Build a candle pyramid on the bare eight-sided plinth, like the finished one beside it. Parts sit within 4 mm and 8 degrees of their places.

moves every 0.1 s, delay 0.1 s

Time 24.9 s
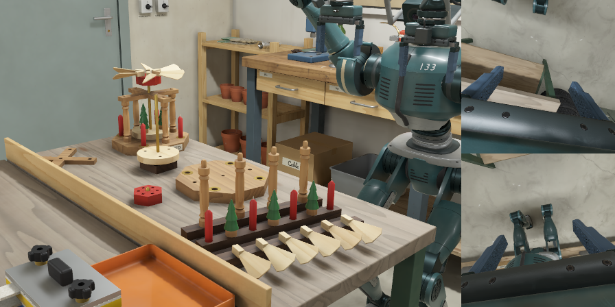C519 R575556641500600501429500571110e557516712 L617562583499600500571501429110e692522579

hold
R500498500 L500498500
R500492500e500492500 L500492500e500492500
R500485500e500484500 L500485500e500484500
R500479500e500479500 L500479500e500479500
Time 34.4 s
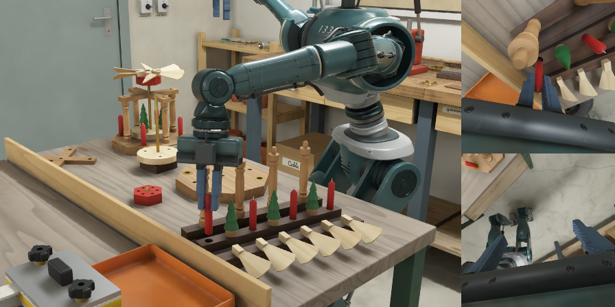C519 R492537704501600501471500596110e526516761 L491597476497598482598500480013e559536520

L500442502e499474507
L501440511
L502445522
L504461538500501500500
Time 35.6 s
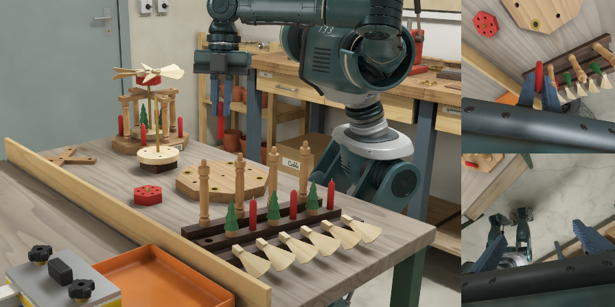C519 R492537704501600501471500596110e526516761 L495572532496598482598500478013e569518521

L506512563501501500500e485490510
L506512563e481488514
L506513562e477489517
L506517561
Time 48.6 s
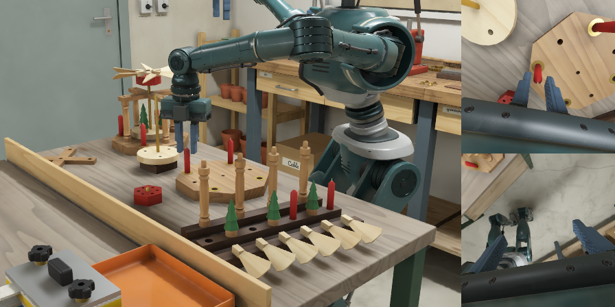C519 R492537704501600501471500596110e526516761 L473602564499600499596501473024e540533533

L523459474500498500500
L534469463500497500500
L540478456500497500500
L542482453500496499504
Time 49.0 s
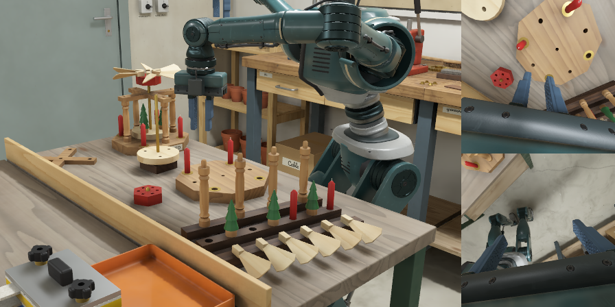C519 R492537704501600501471500596110e526516761 L485586552499600500597501477024e553525526

L542484453500496499500e550503478
L542484453500496499500
L542484453500497499500
L542484453500497500500
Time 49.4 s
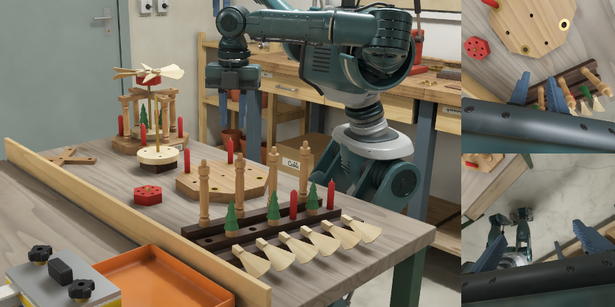C519 R492537704501600501471500596110e526516761 L503578532499600500598501482028e574527516

L543485453500496500500
L543488453499496499500
L541502454499496499500
L537519458500497499500
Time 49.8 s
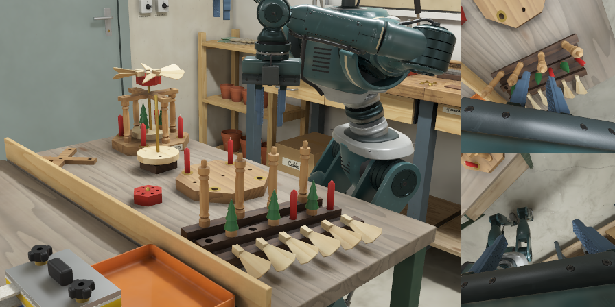C519 R492537704501600501471500596110e526516761 L521573512499600500599501487028e593535513

L526538470500498499500
L514549483
L506545493499499500500
L502535498
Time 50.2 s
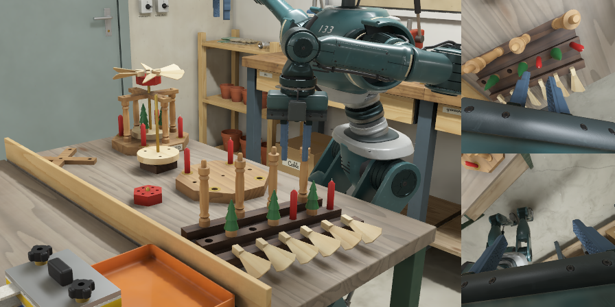C519 R492537704501600501471500596110e526516761 L532592501500600500600500490028e606545513

L500521500
L500511500
L500504500
hold
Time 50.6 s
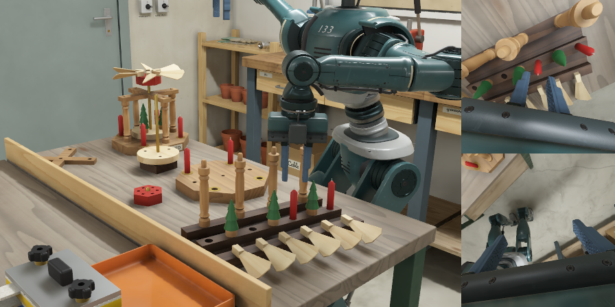C519 R492537704501600501471500596110e526516761 L532598501500600499600500491028e606546513

hold
hold
L500509500
L500518500
L500523500
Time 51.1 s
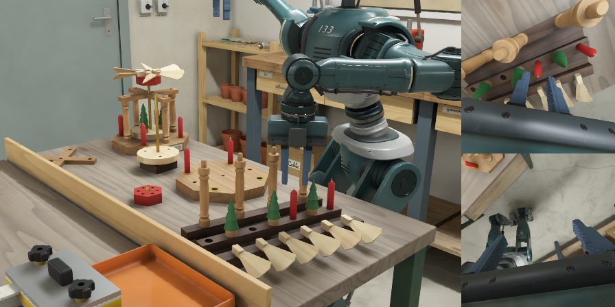C519 R492537704501600501471500596110e526516761 L532600501500600499600500491028e606547513

L499523500
L500519500
L500514500
L500507500
